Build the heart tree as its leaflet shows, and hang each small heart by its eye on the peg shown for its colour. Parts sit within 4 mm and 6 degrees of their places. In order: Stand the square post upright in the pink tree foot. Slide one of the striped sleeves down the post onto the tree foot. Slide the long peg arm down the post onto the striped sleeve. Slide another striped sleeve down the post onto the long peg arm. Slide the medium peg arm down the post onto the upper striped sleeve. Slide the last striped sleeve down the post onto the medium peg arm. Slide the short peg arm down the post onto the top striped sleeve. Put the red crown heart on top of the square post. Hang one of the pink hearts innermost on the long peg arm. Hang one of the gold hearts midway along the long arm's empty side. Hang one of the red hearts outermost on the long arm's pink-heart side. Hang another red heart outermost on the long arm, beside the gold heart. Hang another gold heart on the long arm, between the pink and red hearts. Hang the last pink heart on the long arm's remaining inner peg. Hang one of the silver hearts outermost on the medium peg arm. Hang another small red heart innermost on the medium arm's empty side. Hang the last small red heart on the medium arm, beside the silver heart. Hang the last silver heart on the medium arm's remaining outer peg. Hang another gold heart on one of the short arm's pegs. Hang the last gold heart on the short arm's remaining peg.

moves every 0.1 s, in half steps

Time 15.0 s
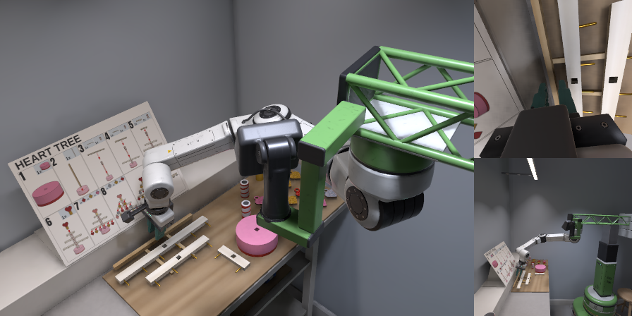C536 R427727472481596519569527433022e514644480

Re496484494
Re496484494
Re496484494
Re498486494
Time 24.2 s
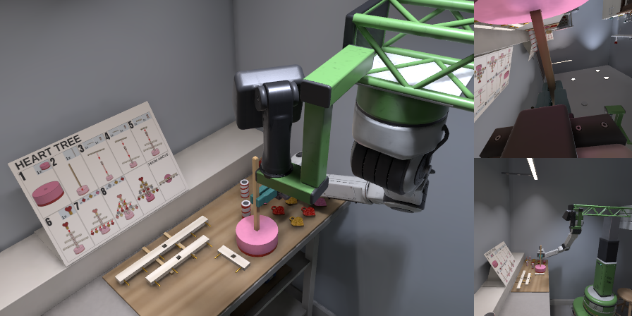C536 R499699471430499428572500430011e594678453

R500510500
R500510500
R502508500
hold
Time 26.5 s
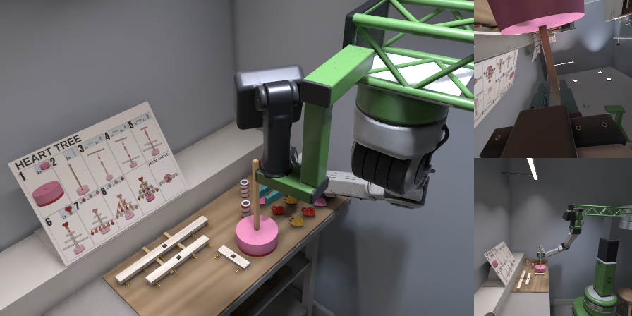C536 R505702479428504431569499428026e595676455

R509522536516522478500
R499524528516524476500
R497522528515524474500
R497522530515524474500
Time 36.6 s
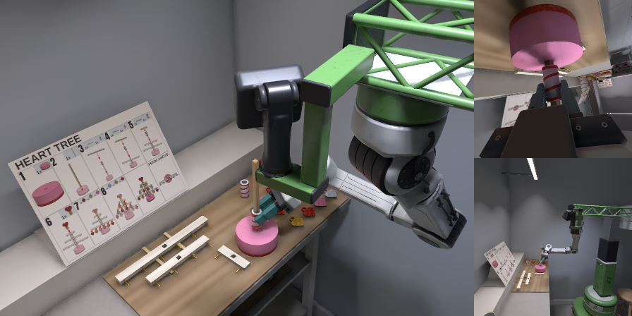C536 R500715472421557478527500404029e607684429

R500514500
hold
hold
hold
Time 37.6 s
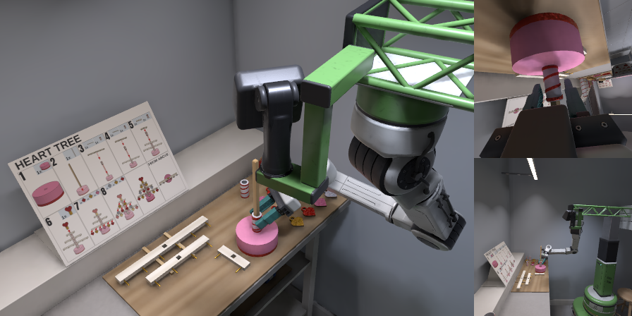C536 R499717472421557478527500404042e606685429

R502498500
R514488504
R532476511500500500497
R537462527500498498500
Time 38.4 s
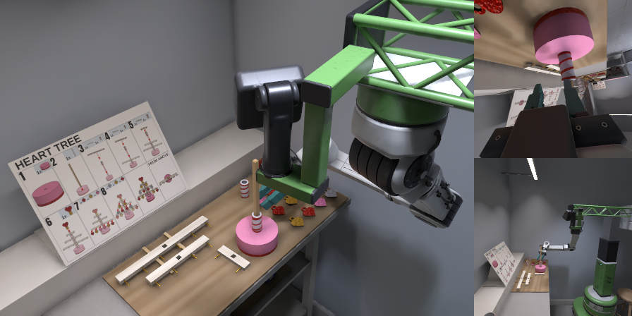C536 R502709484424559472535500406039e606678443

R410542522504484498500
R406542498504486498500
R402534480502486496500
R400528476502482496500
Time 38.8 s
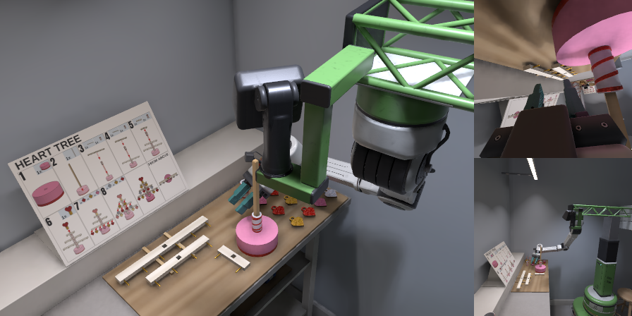C536 R485716486429561465545501411039e589677457

R400524486504476496500
R400524492506470494500
R400524494506470494500
R408524490504474494500
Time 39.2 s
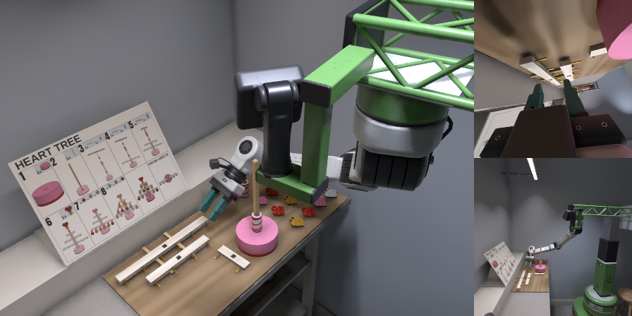C536 R461722483441565452564500423039e565672469

R420528486504478496500
R442528483504486498500
R466526481
R486518488
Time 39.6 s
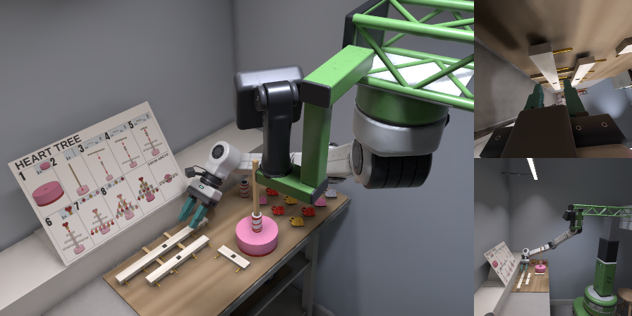C536 R448728480448567446572500430039e548669471

hold
R498502498
hold
hold
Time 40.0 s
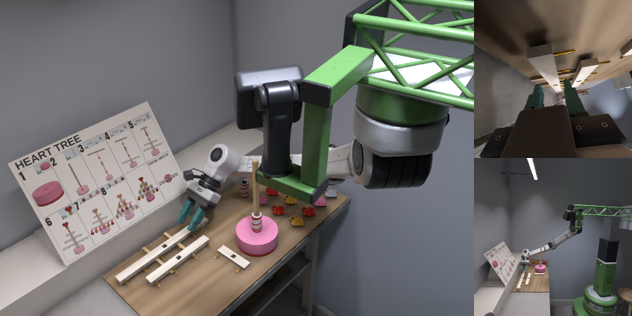C536 R447729480448567447572500430039e547669471

hold
R494510492
R486520484500498500500
R482522480
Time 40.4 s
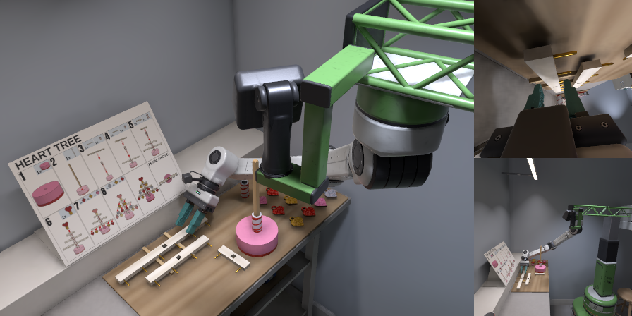C536 R445731478448567446572500431039e545670470

R484520484
R486518486
R488516488
R494508490
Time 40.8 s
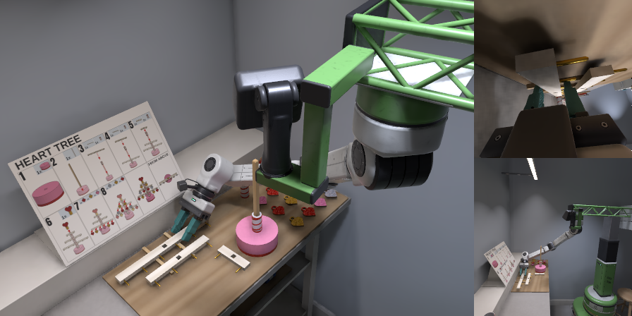C536 R442735475449567446572500431039e541671468

hold
hold
R500500500500500500461
hold
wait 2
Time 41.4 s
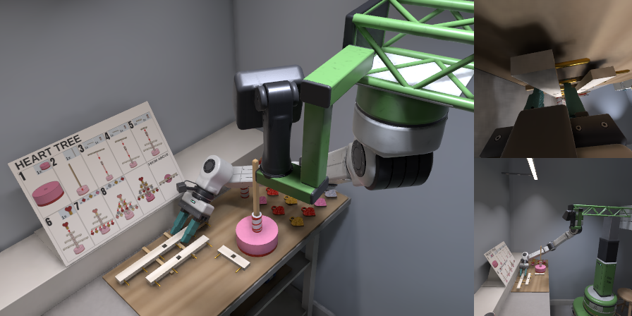C536 R442735474448567446572500431037e541672468

hold
hold
hold
hold
R500496500
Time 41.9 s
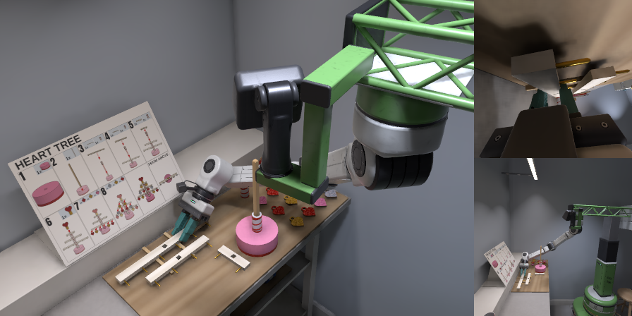C536 R442735474448567446572500431026e541672468

R500474500
R504448502
R518422506
R536406507
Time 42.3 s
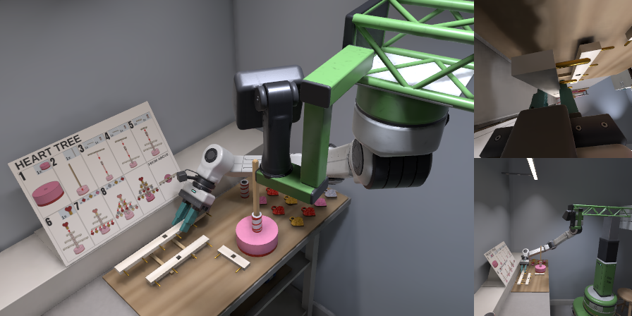C536 R444723475448567447572500430026e546669471

R556404511
R570412513
R576414514
R578414514e574482509
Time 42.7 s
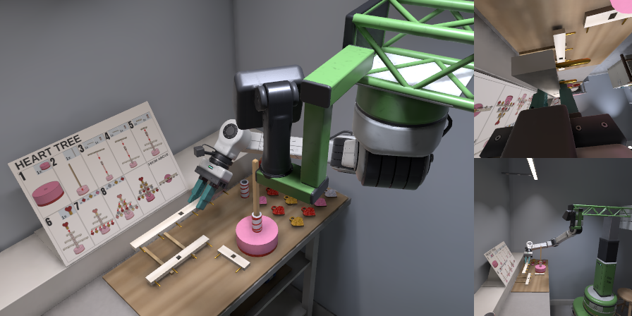C536 R459704478448567447572500430026e563664475

R576416514
R576416514
R576416516
R576414516
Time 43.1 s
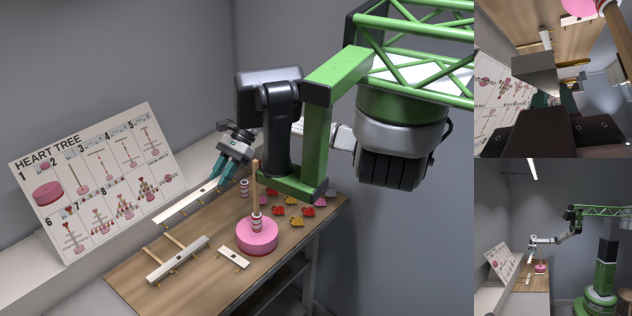C536 R476687481448567447572500430026e578659476

R576414514
R576414514
R576416514
R576416514
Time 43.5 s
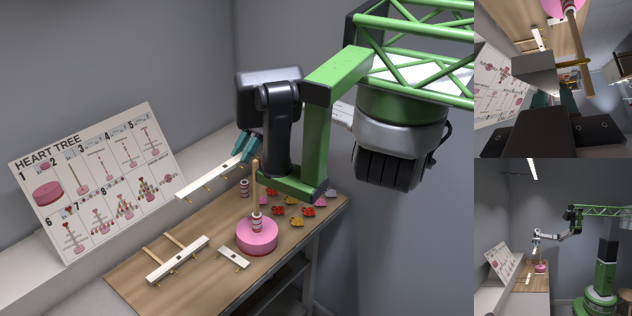C536 R492669483448567447572500430026e591652476

R572420515
R562434513
R542472509
R522506506
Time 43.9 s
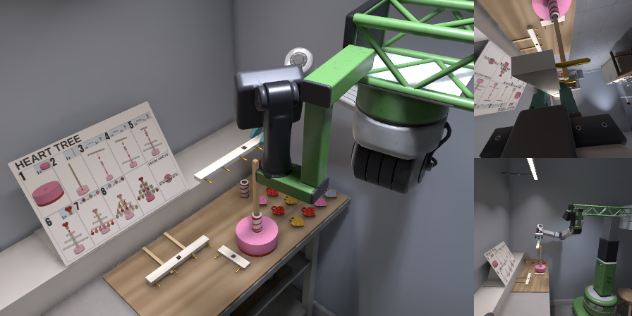C536 R503658486448567447572500431026e599646475

R508514502
hold
hold
R514500492
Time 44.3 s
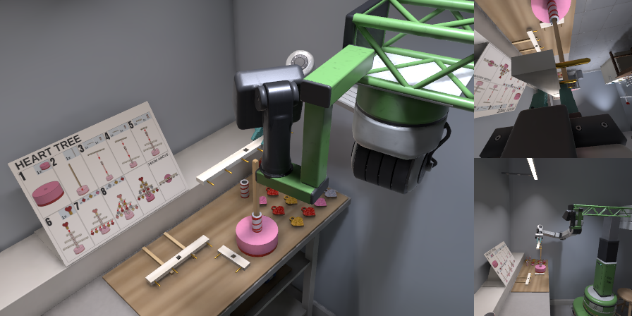C536 R504660486449567446572500431026e600647474

R526500483
R530500479
R524502484
R514508490
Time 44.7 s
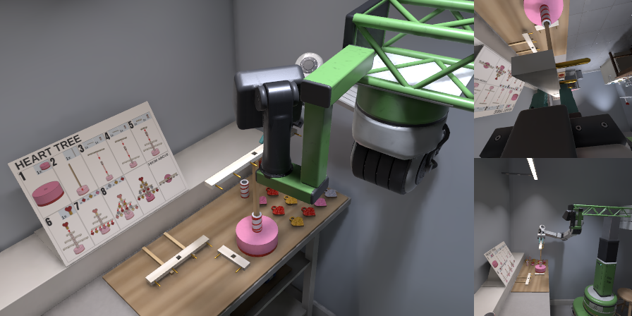C536 R510661482448567447572500431026e605649470

R506512496
R500514498
R500518500
R500536500
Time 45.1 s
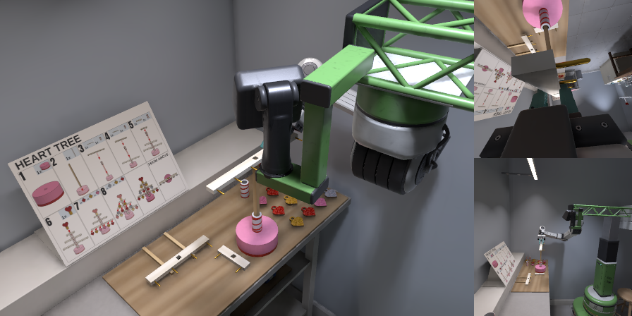C536 R510665482449567446572500431026e605651469

R500556500
R500572500
R500582502
R500588500
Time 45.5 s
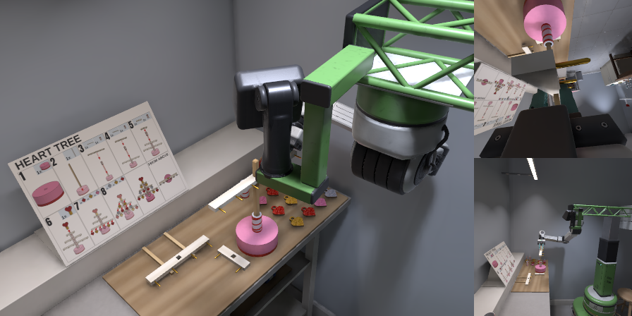C536 R510681482448567446572500431026e605658465

R500588500
R500588500
R500586500
R502580500
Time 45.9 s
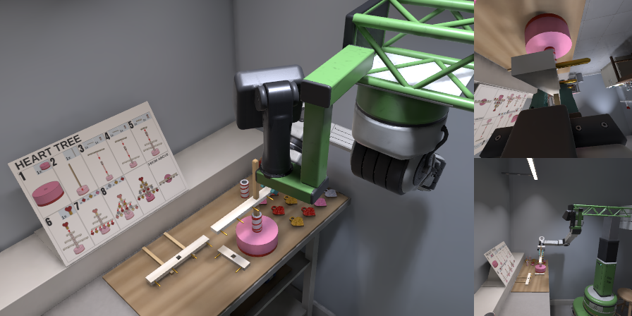C536 R510700482448567446572500431026e603666460

R502570500
R500550500
R500530498
R500514500
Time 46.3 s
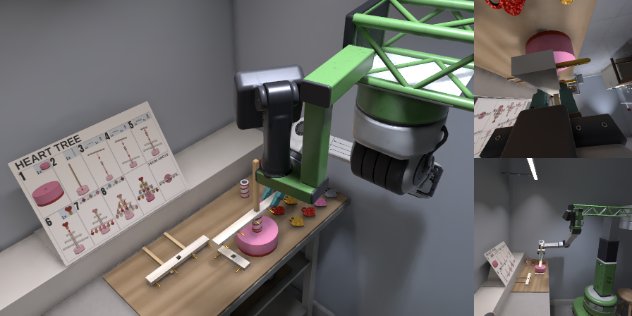C536 R510710482449567446572500431026e601670457

hold
hold
hold
R500498500500500500513
hold
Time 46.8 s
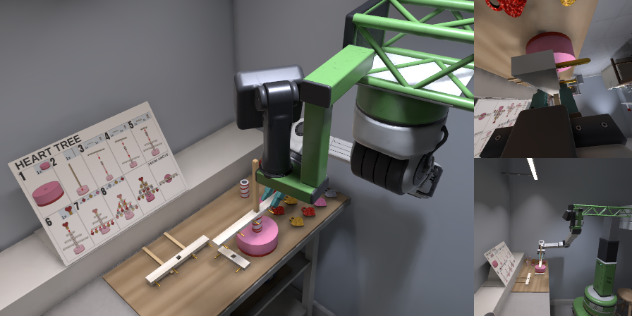C536 R510710482449567446572500431026e601670457

hold
hold
hold
hold
R506492506
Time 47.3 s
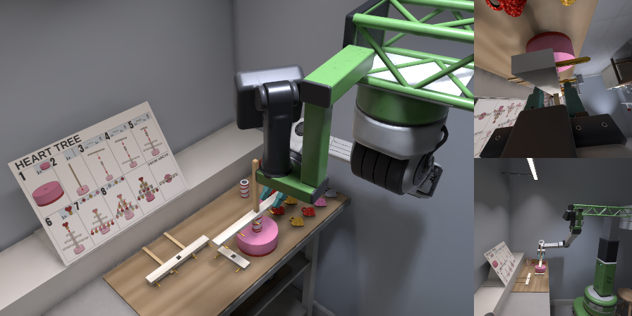C536 R510710482449567446572500431039e601670457

R518476518
R523464530506500496505
R515462538514500490500
R501468536522498484500
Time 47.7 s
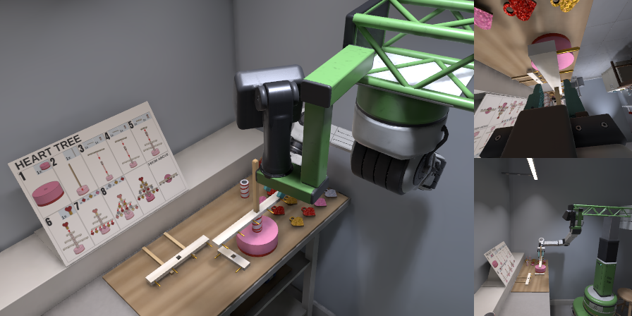C536 R513704487451571450572501431039e603664461

R487480528526496479500
R478488522530496477500
R476494520530498477500
R478496522530498477500
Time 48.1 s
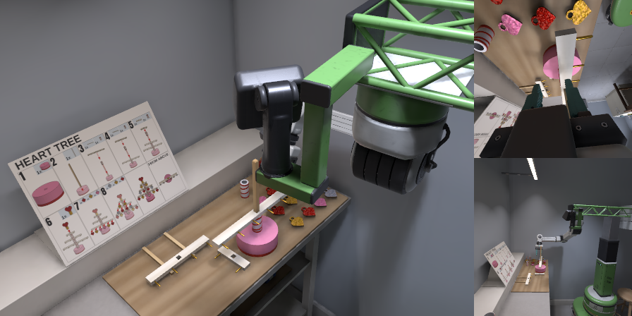C536 R510701492463585463574502433044e600654470

R476500522530498477500
R476506520530498477500
R476512520530496475500e457468535
R476514522530496475500
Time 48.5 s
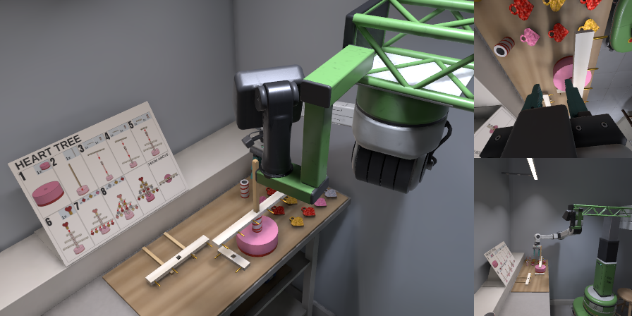C536 R506702497480596482575503434044e593645478

R476516522530498477500
R478520522530498477500
R476522522530496477500
R476522524532496477500
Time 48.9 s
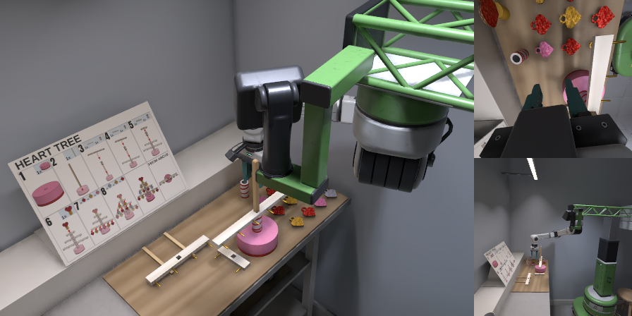C536 R500707503500600505578503438044e581639485

R476520522530496477500
R476518522530498477500
R476518522530498477500
R476518522530496477500e422494506
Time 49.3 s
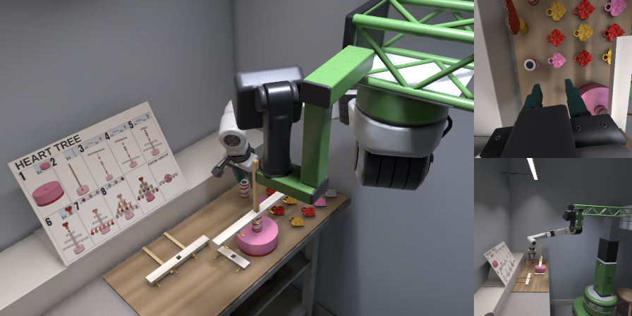C536 R495711508517595527580503440044e565635489

R476518520530496475500e420500500
R476516520530496475500
R476516520530496477500
R478518522530498479500
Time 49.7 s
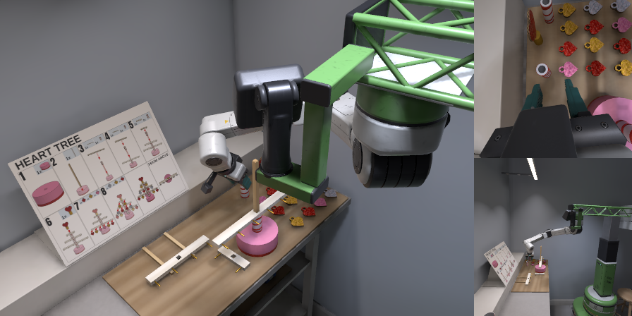C536 R490715512530584544582501442044e548635488

R482524524528498479500
R493526526520498484500
R504526524510498492500
R508520518
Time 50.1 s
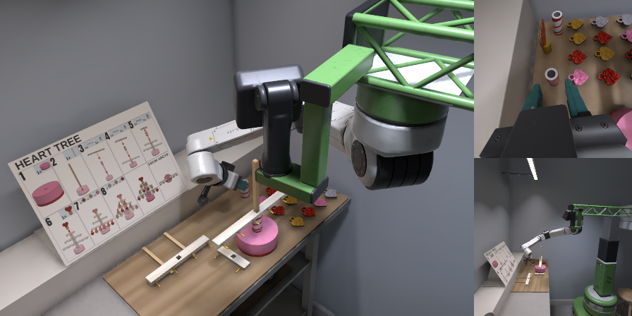C536 R488721518540571558583500444044e537638486

R504510508
hold
hold
R508512512
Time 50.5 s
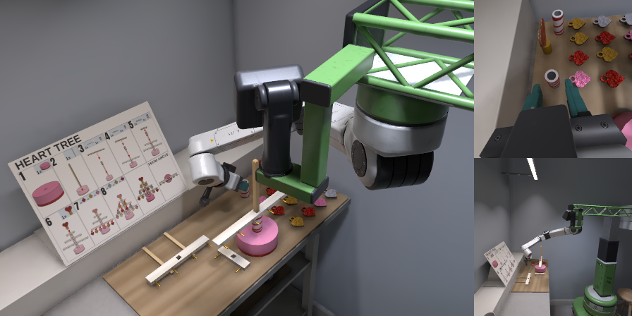C536 R489722519540571558583500444044e537638486

R514524522
R516526524
R514524520
R512522518
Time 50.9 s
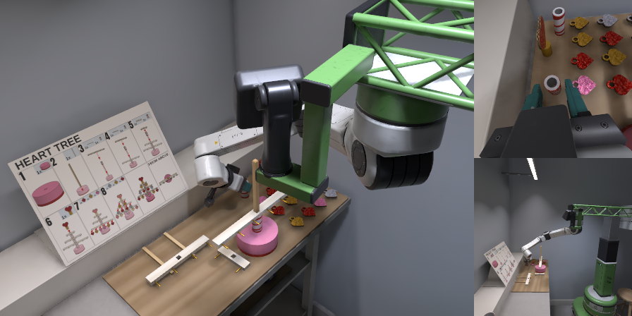C536 R491726524540571558583500444044e538641485

R510518516
R506510510
hold
R500500500
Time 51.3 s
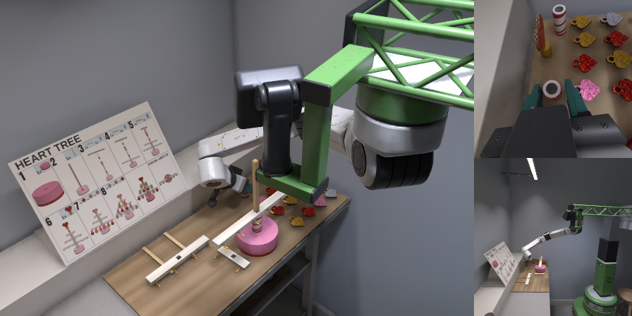C536 R493730526540571558583500444044e539642485

R500498500500500502496
hold
hold
hold
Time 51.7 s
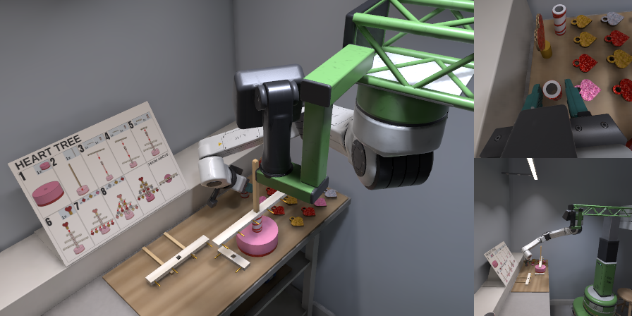C536 R493730526539571558583500444043e539642485

R500500500500500500496
hold
R500500498500500500496
hold
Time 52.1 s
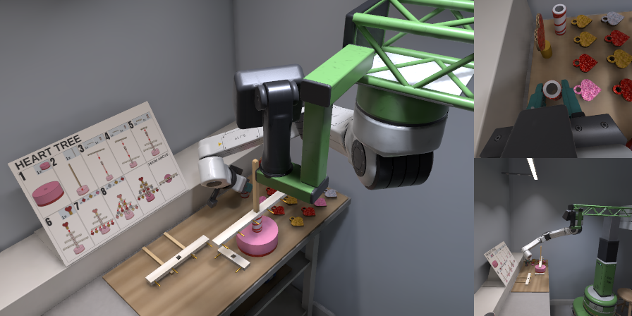C536 R493730526539571558583500444032e539642485

R500498500500500500496
hold
R500500500500500500496
hold
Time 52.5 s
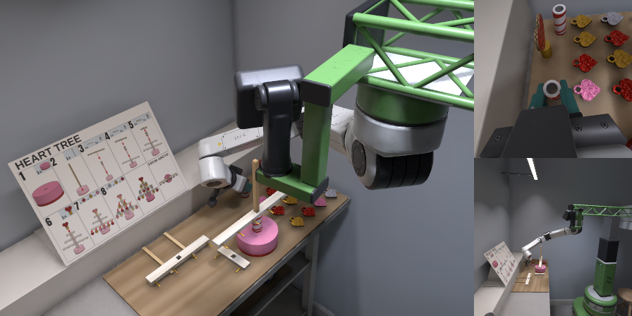C536 R493730526539571558583500444027e539642485

R500496500
R500476500e508492506
R500450498e516478512
R502422494
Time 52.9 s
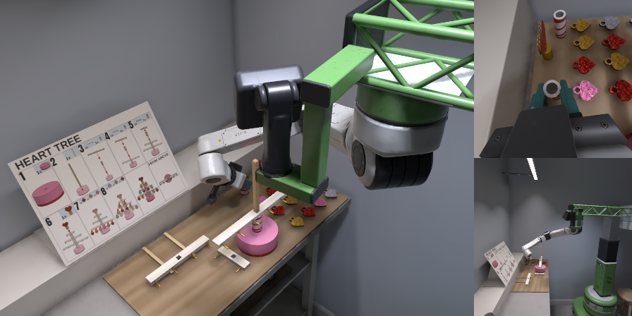C536 R493725526539571558583500444027e541640486

R502404484
R501400466
R501402452e504426516
R503406444e496420512
